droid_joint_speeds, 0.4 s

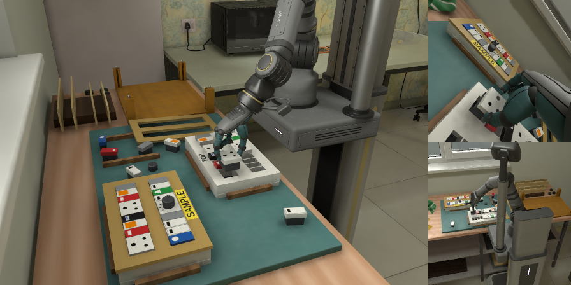R joints -54 17 -6 121 -60 29 99, 396 268 906, 1 0 -100, 100 1 1, 25, tips 12 14 104, 12 64 105, 5 38 53. Torso joints 537. Base. Camera 681 949 1321, -30 -83 -46, -94 34 0

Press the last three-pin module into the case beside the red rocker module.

[-0.04, 0.09, -0.05, 0.02, -0.15, -0.06, 0.21, 0.89, 0.000, 0.000, 0.000, 0.000, 0.000, 0.000, 0.000, 0.000, 0.000, 0.000, 0.000, 0.000, 0.000]
